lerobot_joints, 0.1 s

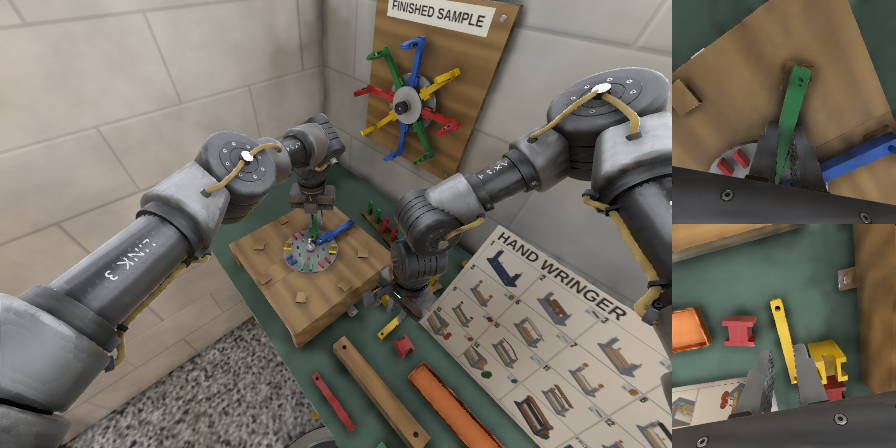R joints 100 13 -127 121 -55 -9 -118, 402 -138 83, 0 0 -100, 77 64 1, 21. L joints 89 -14 -130 28 -68 34 134, 660 58 105, 0 0 -100, -9 -100 0, 13. Torso joints 822. Base. Head 0 47. Camera 129 0 668, 68 0 -73, 0 -100 0
{"right_j1.pos": 100.0, "right_j2.pos": 13.5, "right_j3.pos": -127.2, "right_j4.pos": 121.3, "right_j5.pos": -54.8, "right_j6.pos": -8.8, "right_j7.pos": -117.6, "right_grip.pos": 19, "left_j1.pos": 89.3, "left_j2.pos": -14.0, "left_j3.pos": -130.0, "left_j4.pos": 28.5, "left_j5.pos": -67.6, "left_j6.pos": 33.9, "left_j7.pos": 134.4, "left_grip.pos": 12, "t1.pos": 822.4, "forward.pos": 0.0, "left.pos": 0.0, "turn_left.pos": 0.0, "pan.pos": -0.1, "tilt.pos": 47.1}

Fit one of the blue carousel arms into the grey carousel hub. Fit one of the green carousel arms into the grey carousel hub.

{"right_j1.pos": 96.5, "right_j2.pos": 15.4, "right_j3.pos": -125.9, "right_j4.pos": 118.9, "right_j5.pos": -56.5, "right_j6.pos": -10.3, "right_j7.pos": -121.0, "right_grip.pos": 19, "left_j1.pos": 89.2, "left_j2.pos": -14.3, "left_j3.pos": -130.7, "left_j4.pos": 27.9, "left_j5.pos": -67.4, "left_j6.pos": 34.6, "left_j7.pos": 134.5, "left_grip.pos": 0, "t1.pos": 821.1, "forward.pos": 0.1, "left.pos": 0.0, "turn_left.pos": 0.0, "pan.pos": 0.0, "tilt.pos": 47.1}
